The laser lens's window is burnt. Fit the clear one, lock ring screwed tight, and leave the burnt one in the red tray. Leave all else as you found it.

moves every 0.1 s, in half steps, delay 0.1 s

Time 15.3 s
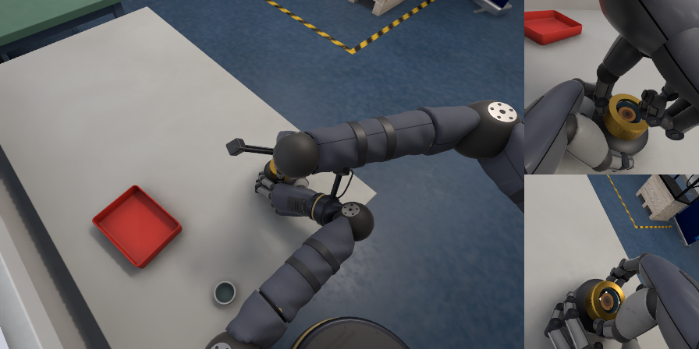C560 R516638336500600499505501600053t516513624i523581625m506581625r490540564l479539558e593586322 L516647334492559580599499511078t515501624i524407625m506408625r490457556l478458551e493624239

R500498500500390500500t500523496i499490499m500489498r500500497
R500498500500390500500t500514498i499495499m501494499r500500497l501500498e587500521
R500498500499394502500t499507500i500498500m500497500r500500497l500500498
R500498500499406502500t499504500i500499500m500498500r500500497l500500498e553498508 Le500500500
R500500500500416503500t499502500i500499500m500498500
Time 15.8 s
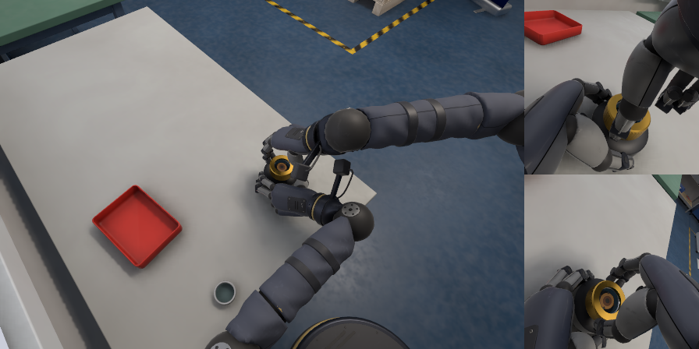C560 R516638336501600499418501557054t515513625i524582625m506582625r490540560l479539555e616586329 L516647334492559580599499511078t515501624i524407625m506408625r490457556l478458551e493624239

R500500500500444503500t500501500i500499500m500499500r500501500
R500500500499478502500t500501500i499500500m501500500r500500502l500500501
R500500500500522500500t500499500i500502500m500502500 Lt503454494m499521497
R498500499500562500500t500498500i500503500m500503500
R498500499500586500500t500497500i500504500m500504500
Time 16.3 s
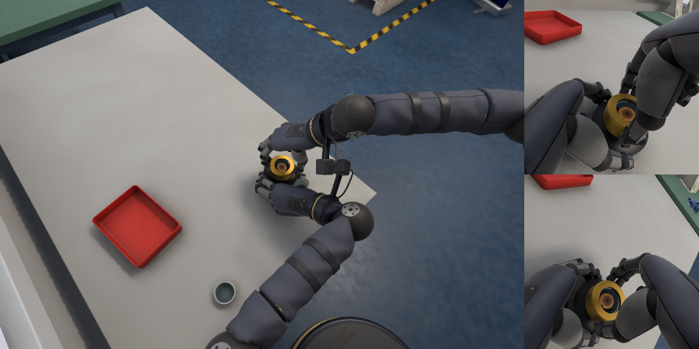C560 R517638336500600500409500541057t515511625i523583625m506584625r491540561l479539555e620586329 L516647334492559580599499511078t515501624i524407625m506408625r490457556l478458551e493624239

R498498499500598500500t500494500i500505500m500505500r500500502l501500502
R500498500500606500500t500495500i500502500m500502500l500500503
R499498502502610501500t500497500l500500504
R499500502501610498500t500504500i500495500m500495500r499500504l500500503e404502468
R498500499501610498500t500504500i500495500
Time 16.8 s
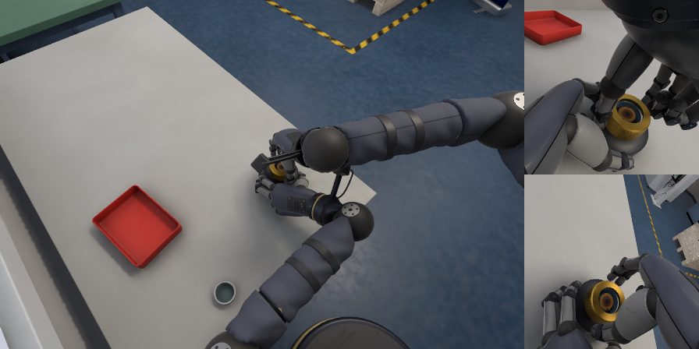C560 R516638336499600499481500598066t515506625i524587625m506587625r491540563l479539558e604585326 L516647334492559580599500511078t515501624i524407625m506408625r490457556l478458551e493624239

R500498497501598498500i500495500m500495500e414506459 Le500502500
R500500497501556498500t500503500i500497500m500497500
R501500498501502498500t500500499i500499500m500499500
R503500500498446499500t501512499i500494500m500494499r500500498l500500499
R502498501498408499500t502526496i499487499m500487497r500500497l500500497e581488537
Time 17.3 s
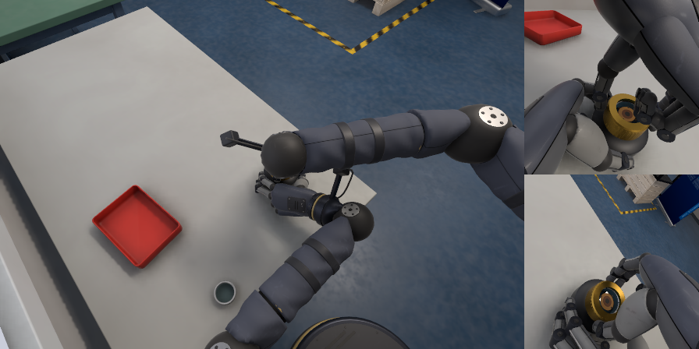C560 R516638336500600500526500596057t515510624i524582625m506583626r490540566l479539559e589586319 L516647334492559580599499511078t515501624i524407625m506408625r490457556l478458551e493624239

R500498500500392500500t502531494i499484498m500484496l501500497
R500498500500390500500t501525495i499488498m500488497r500500497e596496532
R500500500500390500500t500521497m500489498r500500497l501501498
R500500497499394502500t500515498i499491499m500492499l501501498e575506516
R501498498499404502500t499510499i500493500m500494499r500500497l500500498e556498511 Le501498498
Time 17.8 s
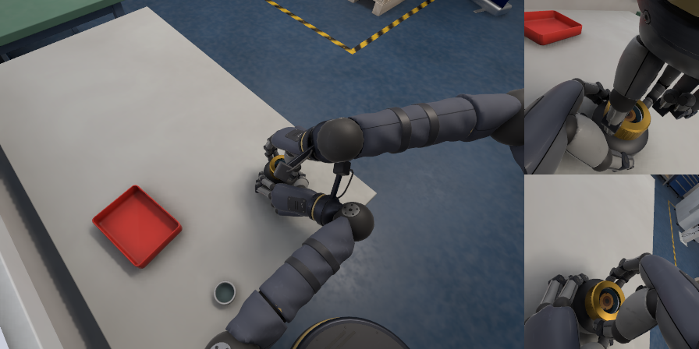C560 R516638336501600500433501574053t515513624i524581625m506581625r490540562l479540556e611585328 L516647334492559580599500511078t515501624i524407625m506408625r490457556l478458551e493625239

R500500500499414502500t500507500i500495500m500495500r500501497l500500498
R498498499500436503500t500505500i500495500m500496500l500500498
R500498500500470503500t500504500i500496500l500501499
R500500500t500504500i500497500m500497500r500501500
Rt500503500r500501502l500500502
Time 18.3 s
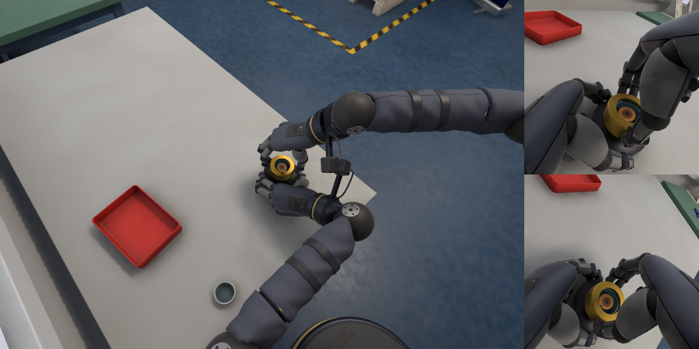C560 R516638336500600500404500527055t515511625i524581626m506581626r490541558l478540553e620587329 L516647334492559580599500511078t515501624i524407625m506408625r490457556l478458551e493625239

Rt500504500
Rt500502500i500499500m500499500r500500501l500500501
R501500498t500501500i500499500m500500499r500500499l500500499
R501500498498520499500t500499500i500502500m500502500
R501500498498552499500t500497500i500503500m500503500
R500500500500576500500t500495500i500504500m500503500l500500499
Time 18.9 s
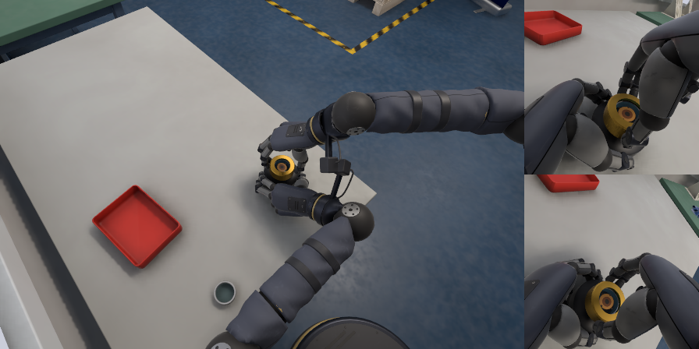C560 R516638336500600499406500533056t515510625i524582626m506582626r490541559l478540554e620586329 L516647334492559580599500511078t515501624i524407625m506408625r490457556l478458551e493625239

R498498499500594500500i500505500m500505500r500499501l500500501
R498500499500604500500t500498500r500500502
R497500500503608500500m500502500r500500504
R499500502501610498500t500503500i499497500m500496500r500500506l501499505e407498471
R500500500500610500500t500504500
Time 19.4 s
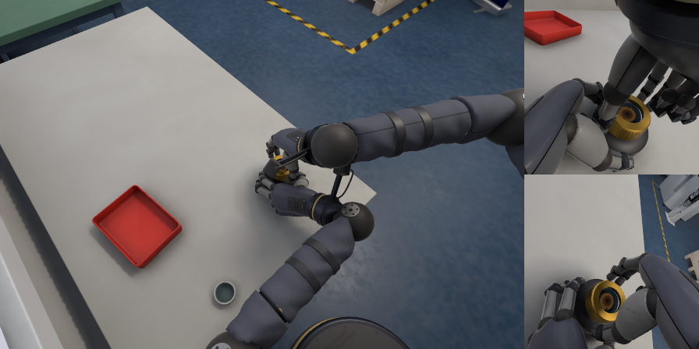C560 R516638336499600499465500594067t515506625i524587626m506588626r490541561l478540555e606585326 L516647334492559580599500511078t515501624i524407625m506408625r490457556l478458551e493625239

R501500498501606498500t500504500m500495500l501499504e407506458 Le500502500
R500500497500568497500t500504500i500496500m500496500
R498498499500520497500t500502500i500499500m500498499
R500500500498462499500t501514499i500494500m500492498r500500498l500500499
R501500498500416500500t502529495i499487498m500485496r500500497l500500497
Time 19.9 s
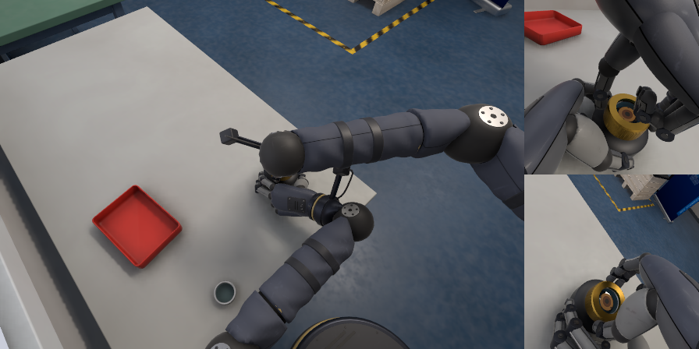C560 R516638336499600500534500594057t515511625i523583626m506583626r490541566l479539559e588586319 L516647334492559580599499511078t515501624i524407625m506408625r490457556l478458551e493625239

R503498500500394500500t503537490i499482497m500481495l501500497e593488539
R502498501500390500500t501531493i499485498m500484496r500500497
R500500500500390500500t500526495i499486498m500485497r500500497l501501498
R500498500500392500500t499518497i499490499m500489498l501501498e581506519 Le502500501
R501500498499400502500t499512499i499493500m500492499r500500497l500500498e562496510 Le502500501
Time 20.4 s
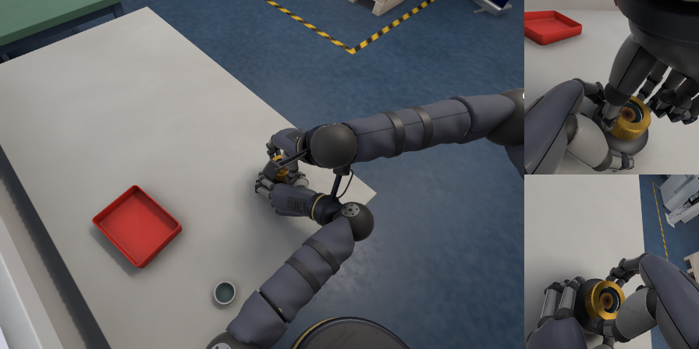C560 R516638336500600500446500584052t516514625i524581625m506581625r490540562l479539556e610585328 L516647334492559580599500511078t515501624i524407625m506408625r490457556l478458551e493625239

R498500499499412502500t499509499i499495500m500493499l500500498
R498498499499428502500t500505500i500497500m500496500
R500500500499460502500t501502500i500499500m500499500r500500501l500500501
R500500500499498502500t501500500i500501500m500501500
R501500498500542500500t500499500i500503500m500503500
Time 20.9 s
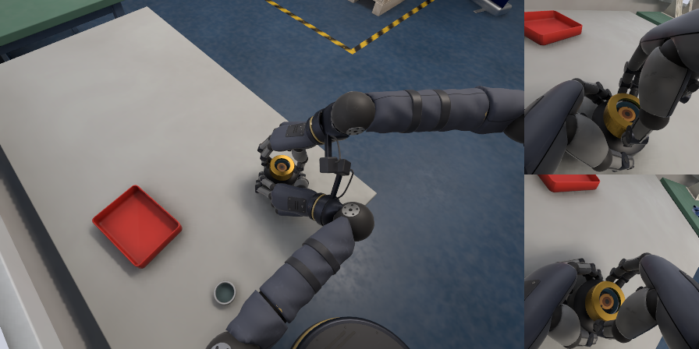C560 R516638336500600500404500528055t515512625i524582626m506581626r490540559l479540553e620586329 L516647334492559580599500511078t515501624i524407625m506408625r490457556l478458551e493625239

R501500498500572500500t500498500i500504500m500504500
R500500500500590500500t500494500i500505500m500505500r500500501
R497500500500602500500i500505500m500505500r500500502l500500502
R497498500500608500500i500502500m500502500r500500503l500500503
R499498502500610500500t500500499m500499500r500500504l500499504e410494474
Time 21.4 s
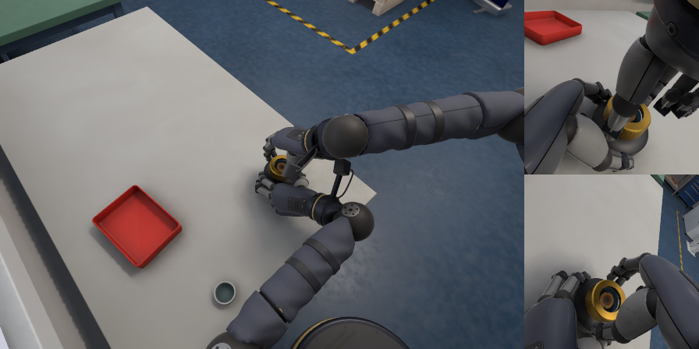C560 R517638336500600499442501581065t515507625i524588626m506588626r490540562l479540555e612584328 L516647334492559580599500511078t515501624i524407625m506408625r490457556l478458551e493625239

R500500500501610498500t500504500i500496500m500495500
R498500499501610498500l500500502
R500500497501580498500t500505500i500496500m500495500
R500500497500536497500t500504500i500496500m500496500
R503498500500480497500t500504500i500499500e510488506
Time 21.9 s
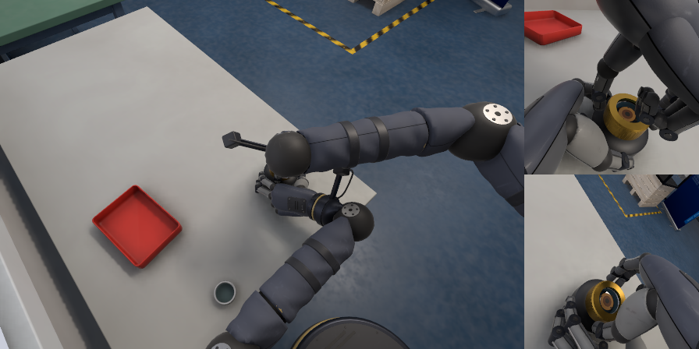C560 R516638336499600500532500595059t515510625i524585626m506584626r491540565l478539559e589586319 L516647334492559580599499511078t515501624i524407625m506408625r490457556l478458551e493625239

R502500501500426500500t501517498i499492499m500491498r500500498l501500498
R500500500500398500500t502530494i499486498m500485496r500500497
R501500498500392500500t502532493i499485498m500484496l501500497e594494535
R500500500500390500500t501527495r500500497l501500497
R500500500500390500500t500519497i499490499m501488498r500500497
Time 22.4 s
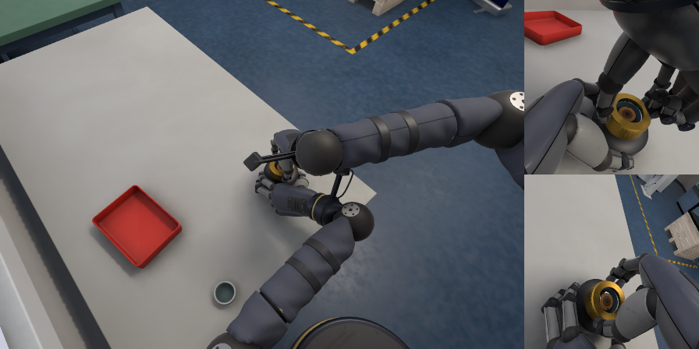C560 R516638336500600500470500595052t516514624i524581625m505581625r491540563l479539557e604584326 L516647334492559580599500511078t515501624i524407625m506408625r490457556l478458551e493624239

R500500500500396500500t499514498i499493500m501491499l500500498e569502514 Le498500499
R501500498499408502500t499510499i499495500m501493499r499500497l500500498
R500500500499420502500t499506499i500497500m500495499e529504503
R500500500499450502500t500502500i500498500m500498500r500501500l501500500
R500500500499486502500t501500500i500500499m500501500r501500502l500500501
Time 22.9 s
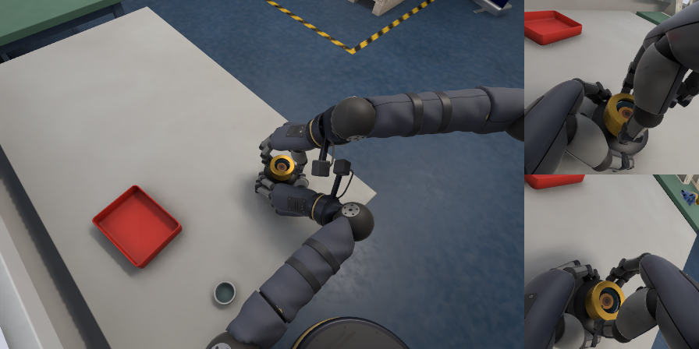C560 R516638336500600500406500535053t515513624i524581626m506582626r490540559l479539554e620585329 L516647334492559580599500511078t515501624i524407625m506408625r490457556l478458551e493625239

R500502500500530500500t501499500i500502500m500502500e497506500
R500502500500566500500t501498500i500503500m500503500r500500501l500500501
R498500499500584500500t501496500i500504500m500504500
R498498499500598500500t500494500i500505500m500505500r499500502l500500502e444484489
R500498500500608500500i500503500m500503500r499500503
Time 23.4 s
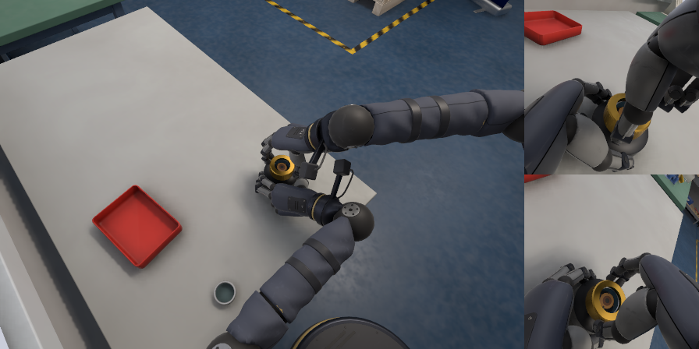C560 R517638336500600499423500564059t516510624i524584625m506585626r491540561l479539555e616585329 L516647334492559580599500511078t515501624i524407625m506408625r490457556l478458551e493624239

R499498502500610500500t499498500r499501503
R497498500501610498500t499506500i500495500m500495500r500500504l500500503e402500467
R498500499501610498500t499506500
R500498497501592498500t500505500i500495500m500495500e420506461
R501500498500550497500t500503500
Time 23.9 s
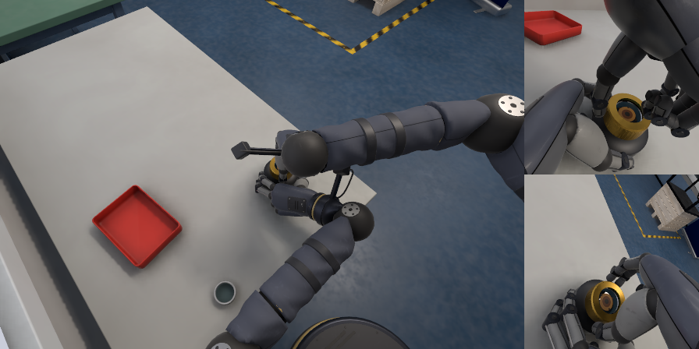C560 R516638336498600500514500599059t515510624i524584625m506584626r490540566l479539559e594584322 L516647334492559580599500511078t515501624i524407625m506408625r490457556l478458551e493624239

R500498500500498497500t501516498i499492499m500492498r500500498l500500499
R500498500500442500500t502531494i498485498m500485496r500500497l501500497
R503500500500404500500t502534492i498483498m500483496e583484538
R503498500500392500500t502529494i499485498m500485497r500500497
R501498498500390500500t501520497i499489499m500490498r500500497l501500498
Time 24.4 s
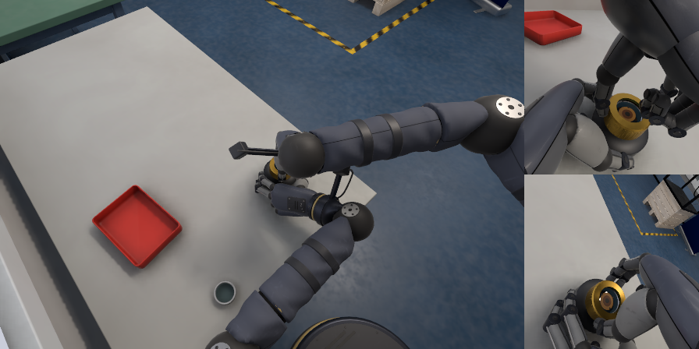C560 R516638336500600500496500600052t515514624i524581625m506581625r490540564l479539557e597583323 L516647334492559580599500511078t515501624i524407625m506408625r490457556l478458551e493625239

R500500500500390500500t500514498i499492500m501493499l501500498e590506524
R500500500500394500500t500509499i499494500m501495499r500500497l500500498
R501500498499404502500t499507499i500496500m501496499r500500497l500500498e555502510
R498500499499414502500t499505500i500496500m500497500
R498500499499440502500t500503500i500498500m500498500r500500499
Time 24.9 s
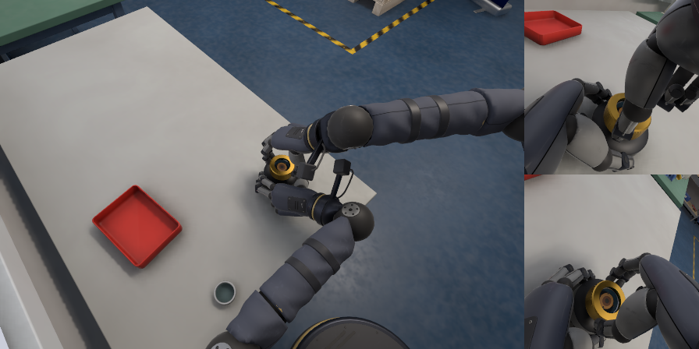C560 R517638336501600500415501552053t515513624i524582625m506582625r490540560l479539554e618584329 L516647334492559580599500511078t515501624i524407625m506408625r490457556l478458551e493625239

R500500500499474502500t501501500i499500500m500499500r500500502l500500501
R500500500500516500500t501499500i500502500m500501500r500500502
R500500497500556500500t501498500i500503500m500503500
R500500497500580500500t501497500i500504500m500504500
R500500500500594500500t500494500i500506500m500506500r500500502l501500502
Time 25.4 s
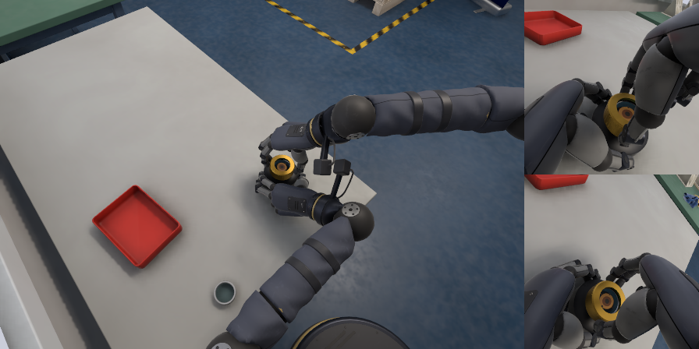C560 R517638336500600499411501546057t515511624i524584625m506584625r491540561l479539554e619584329 L516647334492559580599500511078t515501624i524407625m506408625r490457556l478458551e493625239

R499498502500606500500t500495500i500503500l500500502
R499498502500610500500m500501500
R498500499501610498500t500505500i500496500m500495500r499501504l500500504e404494468
R498500499501610498500t500505500i500495500m500495500
R500498500501602498500m500495500
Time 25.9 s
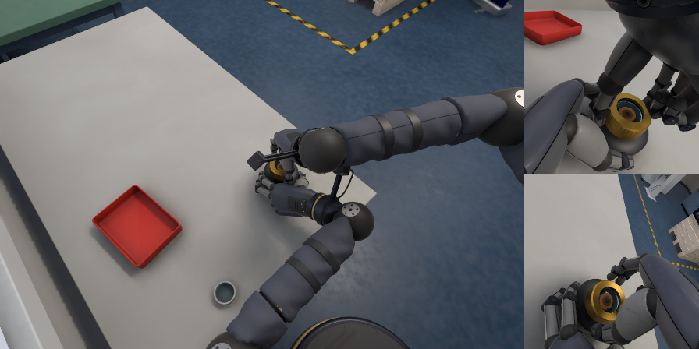C560 R516638336499600499487501599066t515507624i524587625m506588626r490540563l479539557e600583324 L516647334492559580599500511078t515501624i524407625m506408625r490457556l478458551e493625239

R501500498500564497500t499500500i499500500m500499500r500500501
R501500498500514497500t500511499i499495500m500494499r500500499l500500499
R500498500500456500500t501526496i499488499m500488497r500500497l500500497
R500500500500412500500t503539490i499480497m500481495l501500497e573486535
R503498500500394500500t502531493i499484498m500485496r500500497
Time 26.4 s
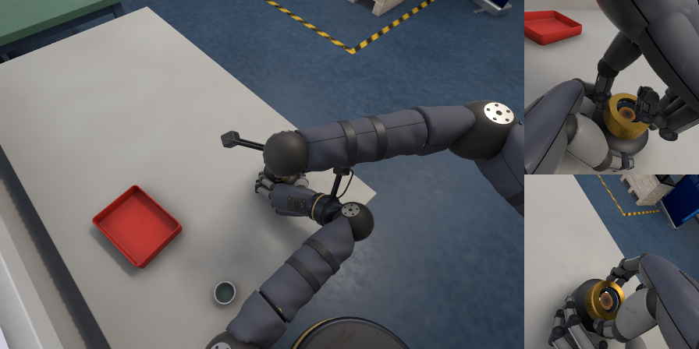C560 R516638336499600500521500598053t515514624i523582626m506582625r490540565l479539559e591584321 L516647334492559580599500511078t515501624i524407625m506408625r490457556l478458551e493625239

R502498501500390500500t502521496i499490499m500490498r500500497l501501497e591494532
R500500500500390500500t501512498i499494499m500494499
R500500500500392500500t500507500i499497500m501497500r500500497
R500500500499402502500t500504500i500498500m501498500r500501497l500500498e559500511
R498498499499414502500t500502500i500499500m501499500l500500498
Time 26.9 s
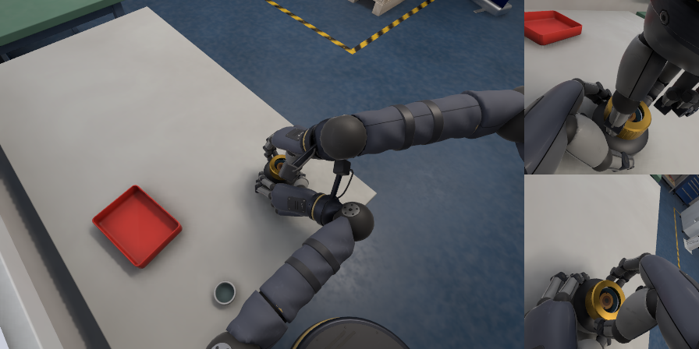C560 R517638336501600500428501570053t515514624i524582625m506582625r490540561l479540555e614584329 L516647334492559580599500511078t515501624i524407625m506408625r490457556l478458551e493625239

R498498499499430502500t500501500i500499500m500499500l500501498
R498500499500462503500t500502500r500501500l500501500
Rt501506500i500498500m500497500l500500501
Rt501511499i500495500m500495499r500501500l500500501
R500500500t501516498i499493500m500493499r500501498l500500499
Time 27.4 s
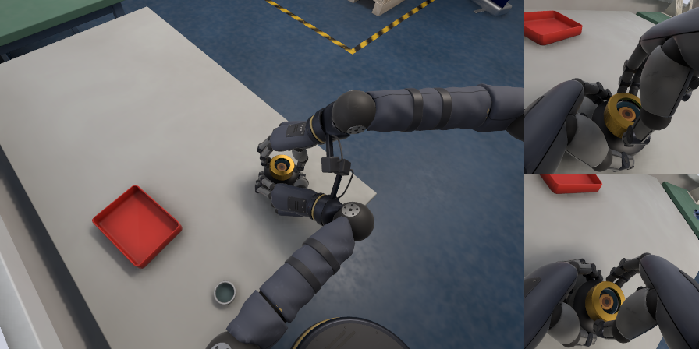C560 R516637336500600500404500527055t515512625i524582625m506582625r490542559l478541553e620585329 L516647334492559580599500511078t515501624i524407625m506408625r490457556l478458551e493625239

Rt500509499i500496500m500496499r500500499
Rt500501500i500501500m500499500r500499500l500500499
R500500500498514499500t500498500i500502500m500502500l500500501
R500500500498546499500t500497500i500504500m500503500r500500501e490512499
R500500500500574500500t500496500i500504500m500504500
R500500500500592500500t500496500i500504500m500504500
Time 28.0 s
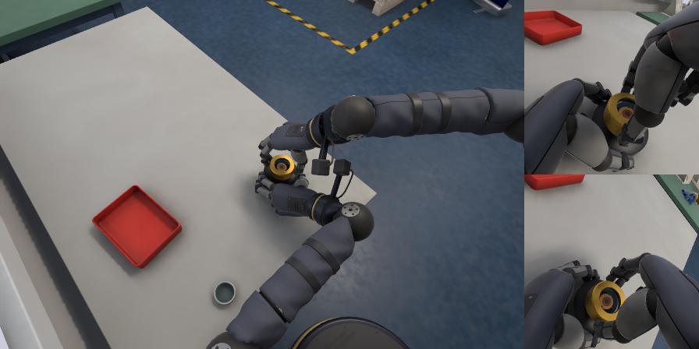C560 R517638336500600499412501548058t515511624i524584626m506584625r490541559l478541553e619586329 L516647334492559580599500511078t515501624i524407625m506408625r490457556l478458551e493625239

R499498502500604500500t500496500r500500501
R497498500500608500500r500500502l501498503
R498500499501610498500t500502500i500499500m500498500r500499507l501498506
R500500500501610498500t500505500i500496500m500495500e402498464
R500498500501610498500
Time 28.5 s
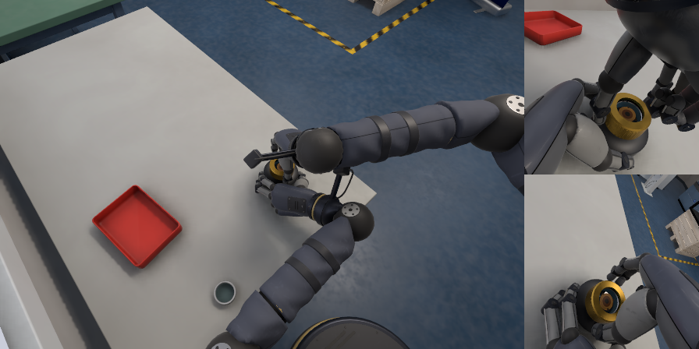C560 R516638336499600499491501600064t515507624i524587626m506586625r490541563l479539557e602586325 L516647334492559580599500511078t515501624i524407625m506408625r490457556l478458551e493625239

R501498498501578498500t500504500i500496500m500495500
R501500498t501505500
R502500501501474498500t501519497i499491499m500491498r500500498l500500498
R500498500501422498500t503532493i499485498m500485496r500500497
R500498500500396500500t502533492i499485498m500484496l501500497e586488538
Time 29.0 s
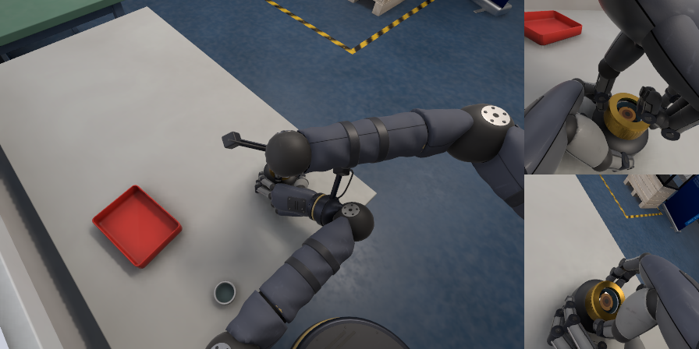C560 R516638336499600500518500598053t515513624i524581625m506582625r490541565l479539559e590587320 L516647334492559580599500511078t515501624i524407625m506408625r490457556l478458551e493625239

R502498501500392500500t501527494m500485497r500500497l501501497
R502498501500390500500t500519497i499490499m500489498r500500497
R500498500500390500500t500513498i499493499m501492499l500500498e584506521 Le499500502
R501500498499396502500t500509499i499495500m501494499r500500497l500500498e568498513 Le497500503
R501500498499408502500t499507500i499497500m501495500l500500498
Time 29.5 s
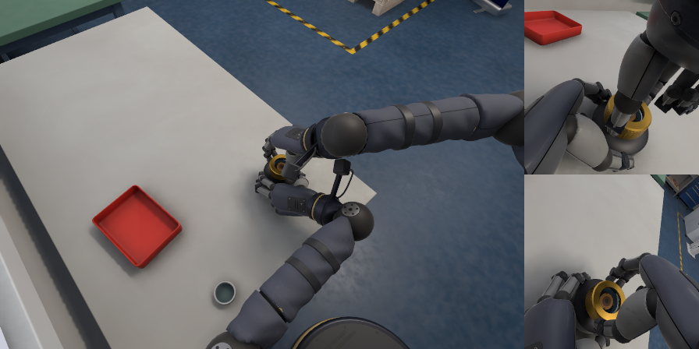C560 R516638336501600500426501567053t515514624i524581625m506581625r490541561l479540555e613586328 L516648334492559580599500511078t515501624i524407625m506408625r490457556l478458551e493624239

R500498500500422503500t500505500i500497500m500497500e527506505
R499498502500454503500t500502500i500499500m500499500r500500501l500500501
R498500499499494502500t501500500i500501500m500501500
R498500499500540500500t500499500i500503500m500502500e490502499
R500500500500572500500t500498500i500504500m500504500
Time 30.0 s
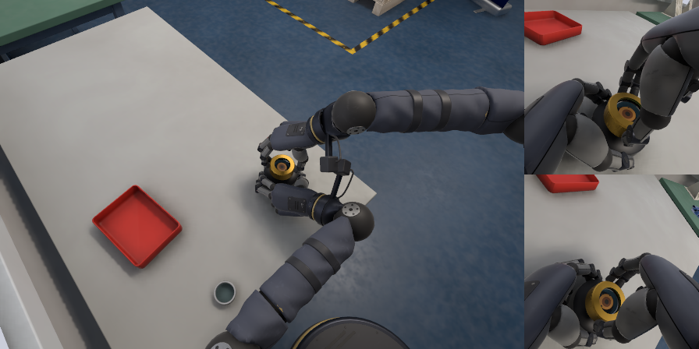C560 R516637336500600499406500533056t515511624i524582625m506583625r491540560l479540554e620587329 L516647334492559580599500511078t515501624i524407625m506408625r490457556l478458551e493624239

R500500500500592500500t500496500i500505500m500505500r500500501
R498498499500604500500t500494500m500505500r500500502l500500502
R498498499500610500500t500496500m500502500r499501503e419490481
R499498502501612498500t500501500i500499500m500499500r499500505l500499505
R499498502503610500500t500505500i500495500m500495500e402498464 Le499498502
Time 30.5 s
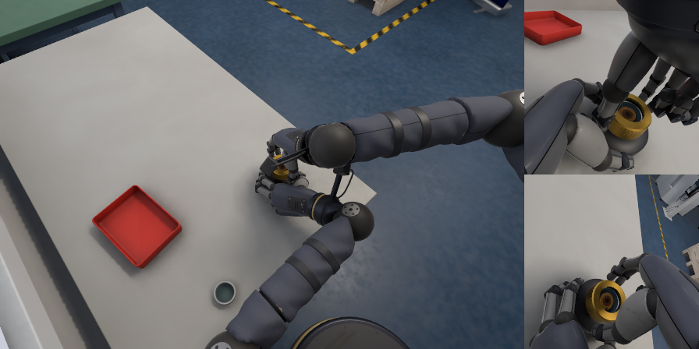C560 R516637336499600499469501595066t515506625i524587625m506588625r490541563l478540556e607585327 L516647334492559580599500511078t515501624i524407625m506408625r490457556l478458551e493624239

R498500499503610500500
R500498500501582498500t500504500i500495500m500495500
R500498497501536498500t500505500i499497500l501500499
R501498498501480498500t501519497i499491499m500491498r500500498l501501498
R503498500500428500500t503532493i498484498m500484496r500500497l501500497e561486530
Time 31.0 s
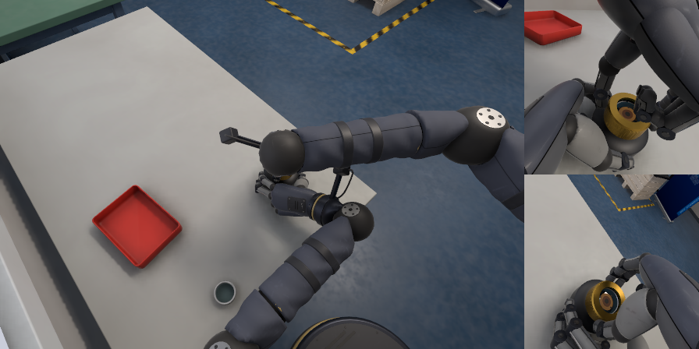C560 R516637336499600500533500595055t515512625i524582625m506583626r490540566l479539559e588587319 L516647334492559580599500511078t515501624i524407625m506408625r490457556l478458551e493624239

R502498501500400500500t502532493i499483498m500483496
R502498501500392500500t501526495i499485498m500486497r500500497l501500497
R500498500500390500500t500519497i499489499m500490498r500500497e592496528 Li497527499m500521498
R500500500500390500500t499514498i499493499m500493499l501501498
R500500500500396500500t499510499i499494500m500495499r500500497l500500498e569502514 Le501502498
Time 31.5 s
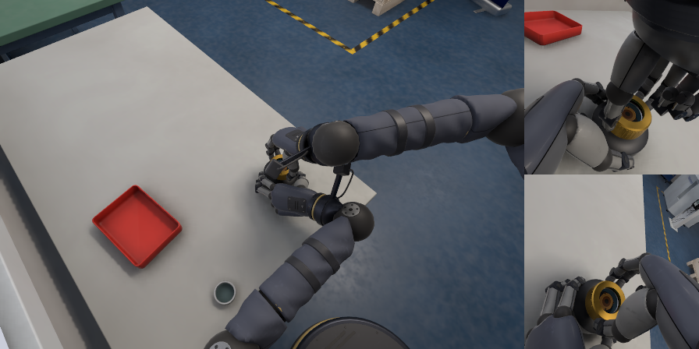C560 R516637336500600500442501582052t515514624i524581625m506581625r490540561l479539555e609585327 L516647334492559580599500511078t515501624i524407625m506408625r490457556l478458551e493624239

R500498500499408502500t499508500i500496500m501496500l500500498
R500498500499420502500t500505500i500497500m501497500l500500498e530506505 Le501498498
R500500500500450503500t500502500i500499500m500499500r500500501l501500500
R500500500499488502500t501500500i500501500m499500500l501500501
R500500500500532500500t500499500i500502500m499502500e494504500
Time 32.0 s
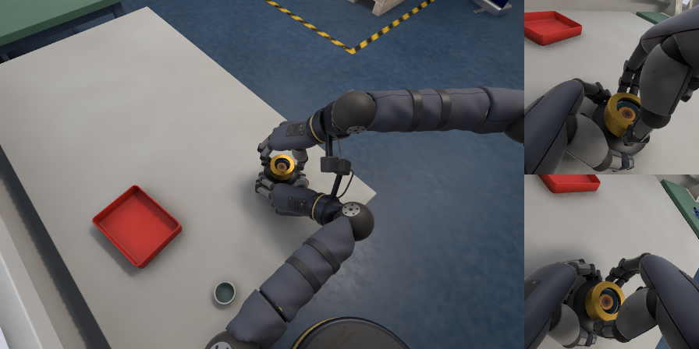C560 R516637336500600500404500528055t515512625i524581625m506582626r490540560l479539553e620586329 L516647334491559580599500511078t515501624i523407625m506408626r490457556l478458551e493624239

R500500500500568500500t500498500i500503500m500503500l500500501
R498500499500588500500t501496500i500504500m500504500
R498500499500600500500t501494500i499505500m501505500r500500502l500500502e441488489
R497500500500608500500t500496500i499503500m501503500l500500504
R499498502500610500500r500500502e411490475
